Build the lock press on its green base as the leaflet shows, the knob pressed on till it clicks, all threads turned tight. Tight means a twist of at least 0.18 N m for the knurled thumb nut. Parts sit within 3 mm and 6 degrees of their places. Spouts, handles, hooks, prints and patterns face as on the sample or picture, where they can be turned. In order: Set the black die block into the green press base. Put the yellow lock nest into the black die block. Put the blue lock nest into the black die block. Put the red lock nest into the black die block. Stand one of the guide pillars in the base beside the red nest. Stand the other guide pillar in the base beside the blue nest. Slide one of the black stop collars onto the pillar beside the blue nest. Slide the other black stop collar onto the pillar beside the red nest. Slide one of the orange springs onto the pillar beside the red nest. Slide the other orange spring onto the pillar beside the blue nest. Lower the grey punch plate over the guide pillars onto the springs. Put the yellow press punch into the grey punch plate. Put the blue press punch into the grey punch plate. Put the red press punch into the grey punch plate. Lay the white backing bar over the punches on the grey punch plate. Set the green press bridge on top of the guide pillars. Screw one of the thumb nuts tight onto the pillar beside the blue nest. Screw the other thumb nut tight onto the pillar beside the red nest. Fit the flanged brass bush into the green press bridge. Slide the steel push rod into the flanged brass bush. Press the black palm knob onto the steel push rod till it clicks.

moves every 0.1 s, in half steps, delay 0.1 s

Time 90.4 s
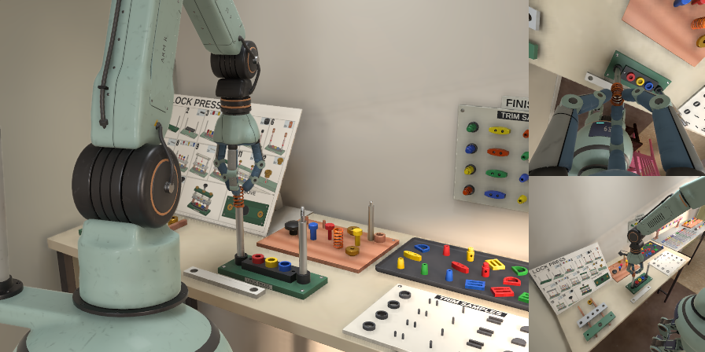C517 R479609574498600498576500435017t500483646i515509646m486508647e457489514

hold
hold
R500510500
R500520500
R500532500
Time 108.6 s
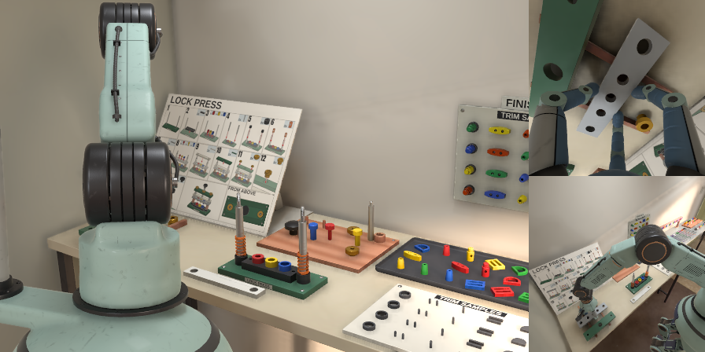C517 R418648626499600500561501579050t500463646i526517645m475517645e434529561

Rt500514496m508491496
Rm507490496
hold
R500496500
R500470500i494490497
R500440500
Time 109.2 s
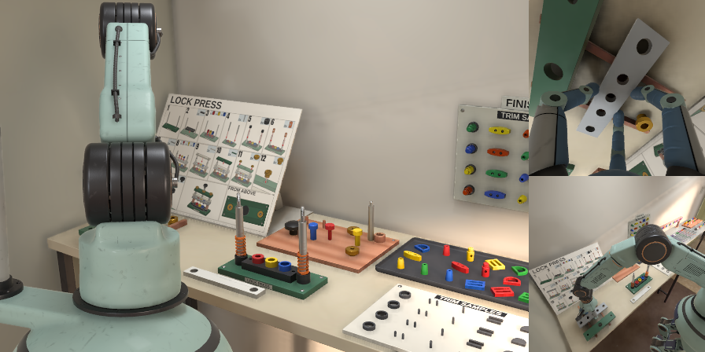C517 R418647626499600500561501579047t500463646i524517645m477517645e434529561

R502410496m506489497
R509396489
R531402473
R555424455
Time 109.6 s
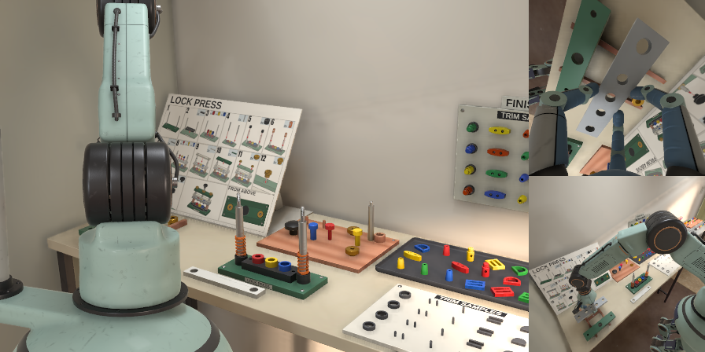C517 R420628625499600501561500579047t500463646i524516645m477516645e435519554

R572444443i495490497m506489496
R583456436
R585464434
R585464432
